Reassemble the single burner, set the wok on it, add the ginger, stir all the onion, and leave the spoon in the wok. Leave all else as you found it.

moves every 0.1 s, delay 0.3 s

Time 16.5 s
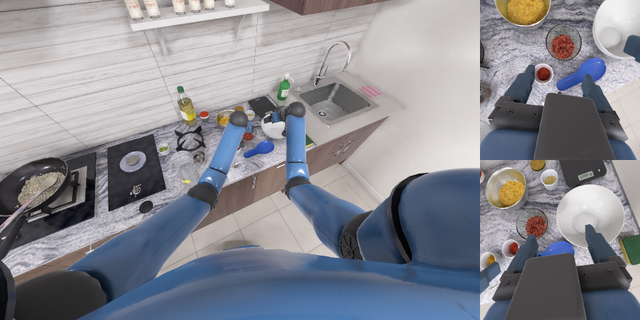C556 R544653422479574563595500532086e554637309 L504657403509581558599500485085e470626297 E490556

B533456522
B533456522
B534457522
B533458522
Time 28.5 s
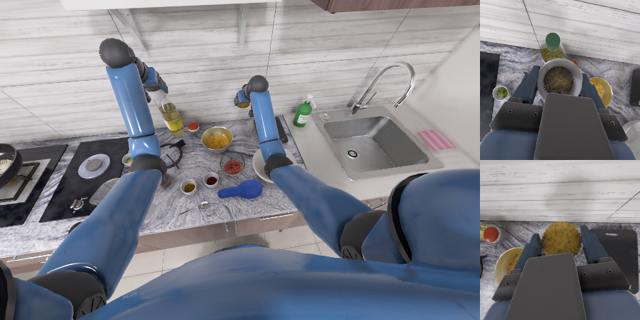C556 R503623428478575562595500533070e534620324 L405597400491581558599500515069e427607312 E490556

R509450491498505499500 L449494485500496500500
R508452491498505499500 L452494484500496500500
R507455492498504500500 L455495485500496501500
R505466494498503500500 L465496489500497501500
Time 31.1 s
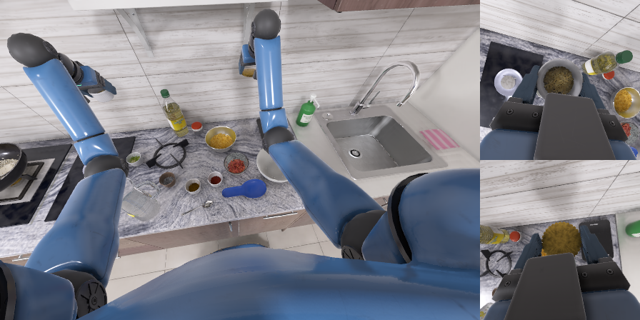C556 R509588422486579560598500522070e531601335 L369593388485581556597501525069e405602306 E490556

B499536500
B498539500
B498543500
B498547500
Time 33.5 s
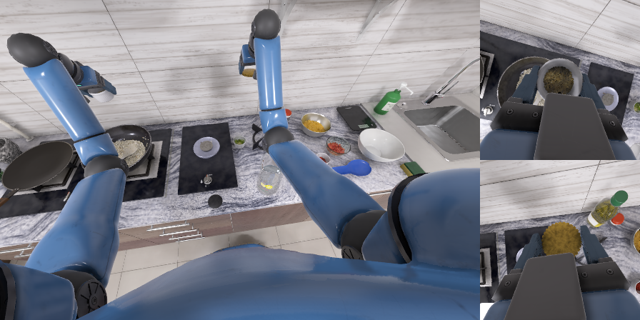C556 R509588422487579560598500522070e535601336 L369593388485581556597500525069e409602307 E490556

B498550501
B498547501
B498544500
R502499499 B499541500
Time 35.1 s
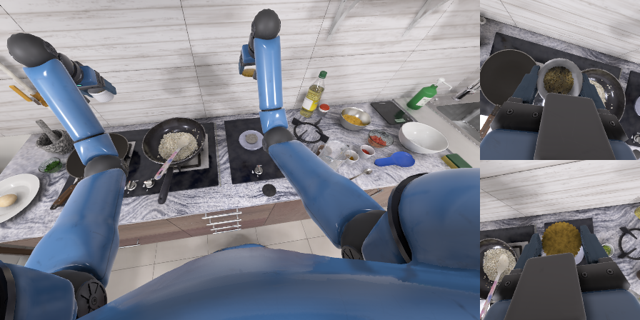C556 R509588422487579560598500522070e532601335 L369593388485581556597500525069e406602307 E490556

hold
hold
hold
R500506498
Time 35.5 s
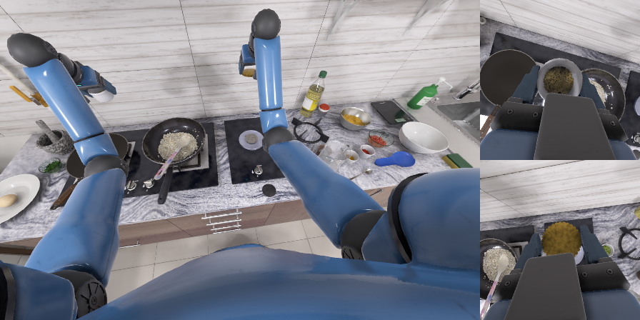C556 R509588422486579560598500522070e531601335 L369593388485581556597501525069e405602306 E490556

R502515496501500500500
R504527494502501500500
R504536492
R503543491502501501500
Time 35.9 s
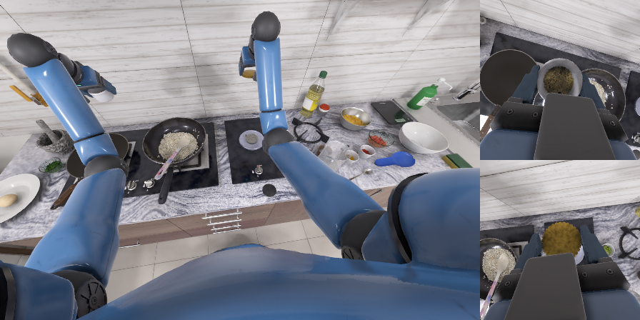C556 R510593421487578561598500522070e532604334 L369593388485581556597500525069e405602306 E490556

R504546491502501501500
R504547490502501500500
R504547490502501500500
R504547490502501500500
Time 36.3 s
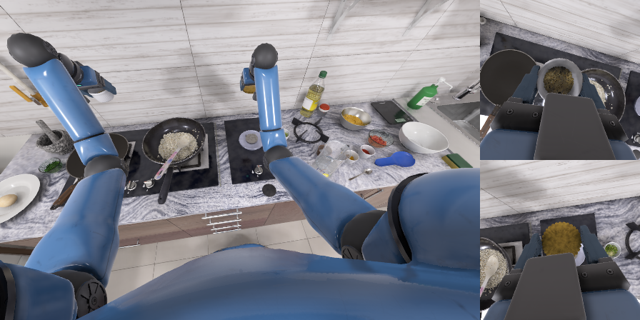C556 R511610418487577563598500520070e534619325 L369593388485581556597500525069e405602306 E490556

R505547490502501501500
R504547490502501501500
R504547490502501500500
R504546490502501500500
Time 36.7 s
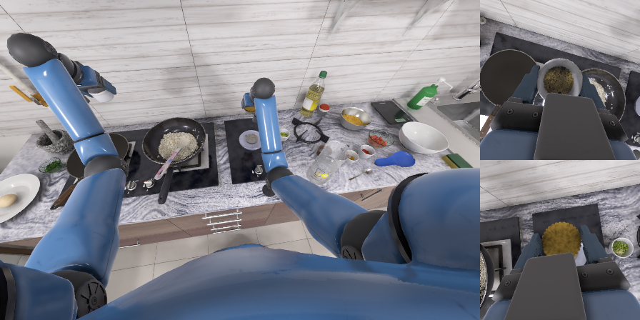C556 R513631414488575565598500519070e537633312 L369593388485581556597500525069e405602306 E490556

R504546491502501500500
R504544491502501500500
R503539491502501501500
R502529493
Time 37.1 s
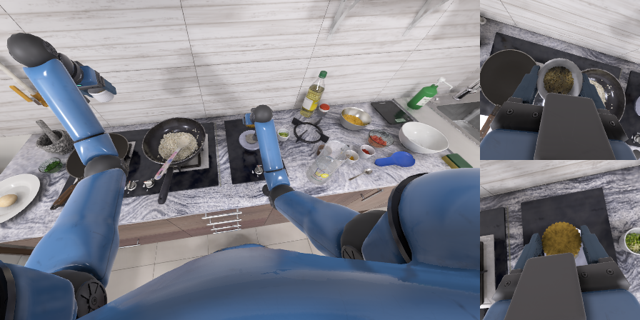C556 R515653410488573567599500517070e540642300 L369593388485581556597500525069e405602306 E490556

R502519496501500500500
R501509498
hold
hold
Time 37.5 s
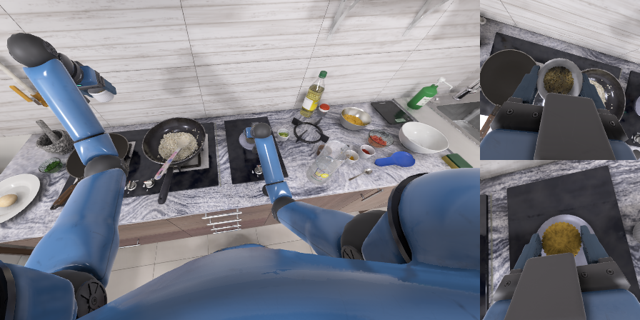C556 R516667408489571569599500516070e542646293 L369593388485581556597500525069e405602306 E490556

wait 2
R501498499
hold
R501499500
hold
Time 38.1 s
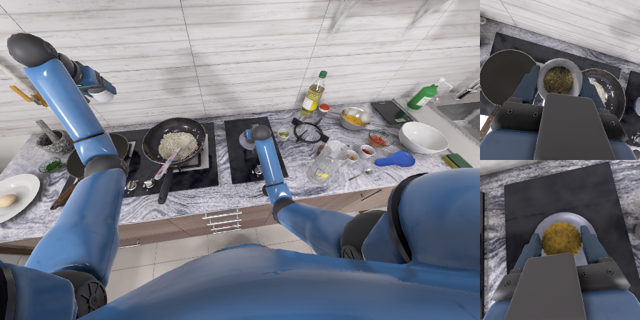C556 R516667408489571569599500516070e542646292 L369593388485581556597500525069e405602306 E490556

hold
hold
R500503499501501500500
R500507499
R500508500
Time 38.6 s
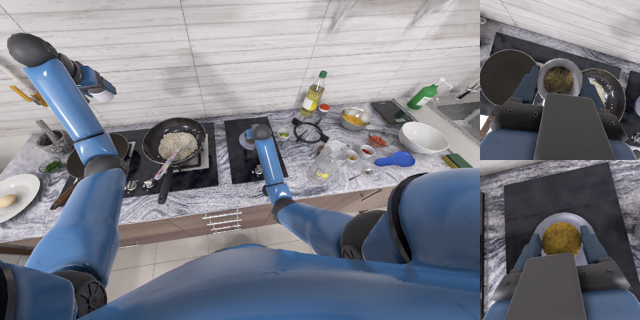C556 R516667408489571569599500516070e542646292 L369593388485581556597500525069e405602306 E490556

R500507500
R500507500
R500507500500500500516
hold
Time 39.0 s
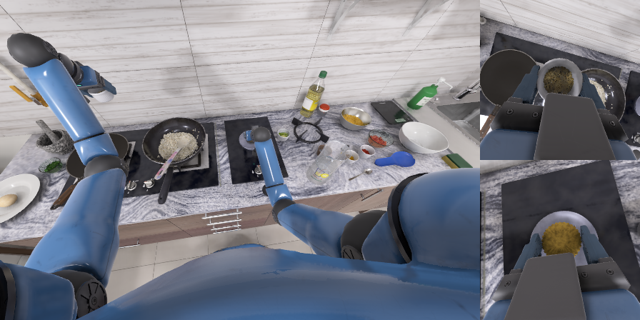C556 R516670408489571570599500515070e542647291 L369593388485581556597500525069e405602306 E490556

R500500499
R500499499
hold
hold
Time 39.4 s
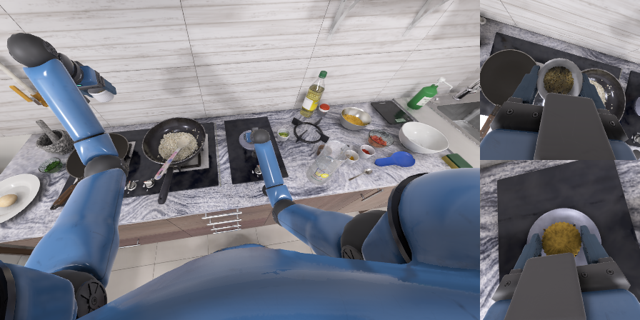C556 R516673408489571570599500515080e542647291 L369593388485581556597500525069e405602306 E490556

hold
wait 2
R500492498
R501483495
R504479483496499500500
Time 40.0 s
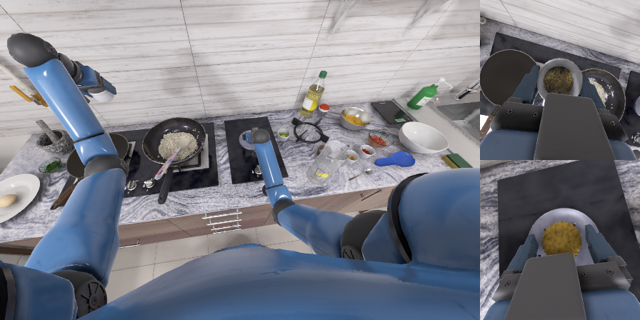C556 R516673408489571570599500515086e542647291 L369593388485581556597500525069e405602306 E490556

R508480469493499499500
R510486458491499498500
R511494451489499498500
R512499448488499498500
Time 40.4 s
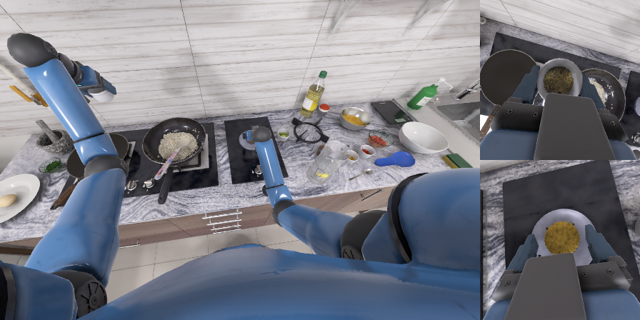C556 R517666403489573567599500516086e543648289 L369593388485581556597500525069e405602306 E490556

R513501447487500498500
R513502446487500498500
R513502446487499498500
R513502446487499498500
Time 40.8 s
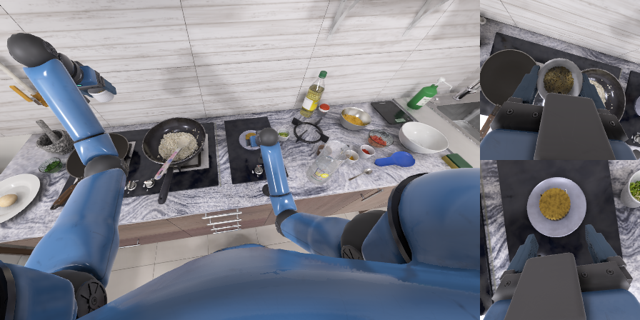C556 R523663379491585552599500517086e546651280 L369593388485581556597500525069e405602307 E490556

R512502446488499498500
R512502448
R512502451499499500500
R511505454500499500500
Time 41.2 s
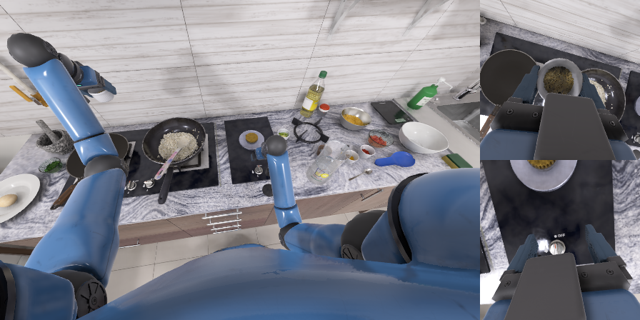C556 R529664355493593536598500519086e549654269 L369593388485581556597500525069e405602306 E490556

R509509460498499500500
R506512473496499499500
R504513486495500499500
R502509495
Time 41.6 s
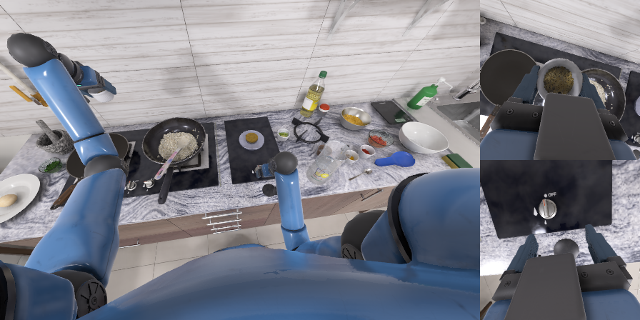C556 R533666337493593535598500520086e553655250 L369593388485581556597500525069e405602307 E490556

R500503498498500500500
R500500499
hold
hold
